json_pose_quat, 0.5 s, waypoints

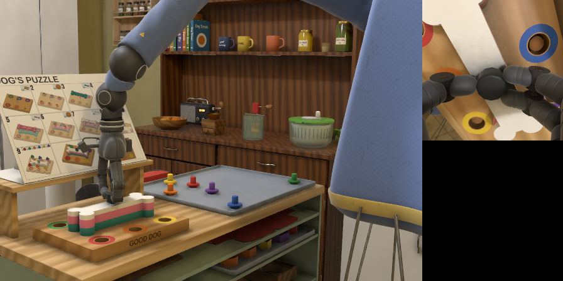R 734 201 976, 0 -1 -100, 85 -52 1, 27, tips 0 -29 158, 15 21 160, -15 21 160. Base. Camera -244 1116 1338, 58 -80 -15, -81 -59 1
{"arm": {"position": [0.734, 0.201, 0.976], "rotation": [0.003, 0.872, 0.489, 0.001], "gripper": 0.027, "thumb": [0.000, -0.029, 0.158], "index": [0.015, 0.021, 0.160], "middle": [-0.015, 0.021, 0.160]}, "base": [0.000, 0.000, 0.000]}

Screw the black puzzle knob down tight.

{"arm": {"rotation": [0.005, 0.943, 0.333, 0.003], "gripper": 0.009, "thumb": [0.000, -0.020, 0.155], "index": [0.015, 0.015, 0.158], "middle": [-0.015, 0.015, 0.158]}, "base": [0.000, 0.000, -0.001]}
